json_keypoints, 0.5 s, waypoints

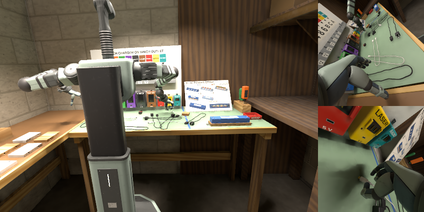R 543 -335 34, -2 -4 -100, 55 -83 3, 14, tips 14 21 91, 14 58 92, 5 36 62, -8 34 55. L 334 381 173, 0 -1 -100, -43 90 -1, 81, tips 13 10 103, 18 -89 104, 3 -90 105, -11 -90 102. Base. Camera -859 -319 447, 97 5 -25, 4 -100 -5
{"right": {"points": [545.3, -330.1, 153.5, 533.9, -320.9, 33.2, 552.6, -349.2, 34.1], "thumb": [14.5, 20.7, 90.6], "index": [14.2, 58.1, 91.6], "middle": [5.2, 36.5, 62.3], "ring": [-8.2, 33.8, 55.1]}, "left": {"points": [333.4, 382.2, 293.1, 312.3, 426.7, 172.7, 355.2, 335.7, 173.6], "thumb": [12.6, 10.3, 103.3], "index": [17.7, -89.0, 104.3], "middle": [3.4, -89.5, 105.3], "ring": [-10.6, -90.1, 102.1]}, "base": [0.0, 0.0, 0.000]}

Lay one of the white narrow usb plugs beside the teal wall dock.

{"right": {"points": [543.4, -333.0, 131.9, 530.1, -326.8, 11.6, 549.4, -355.1, 12.9], "index": [14.1, 58.0, 91.2], "middle": [5.2, 36.5, 61.9], "ring": [-8.2, 33.8, 55.2]}, "left": {"points": [332.6, 382.2, 293.7, 311.6, 426.7, 173.3, 354.5, 335.7, 174.2]}, "base": [0.1, 0.0, 0.000]}
